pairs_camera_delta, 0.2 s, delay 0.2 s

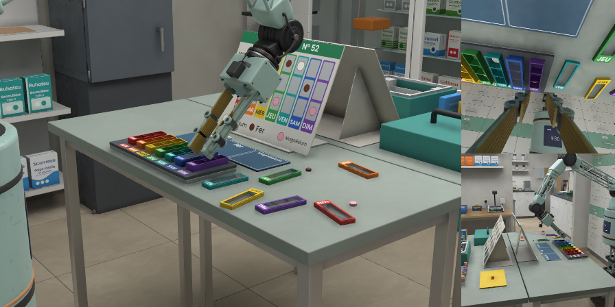R -62 -21 1618, -55 81 -20, 61 23 -76, 42. Base. Camera 546, -1 -95 -30

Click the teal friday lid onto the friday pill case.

position x=+1 y=-1 z=+0 rotation rx=+0.4 ry=-1.6 rz=-0.8 | base forward=+0 left=+0 turn_left=+0.0
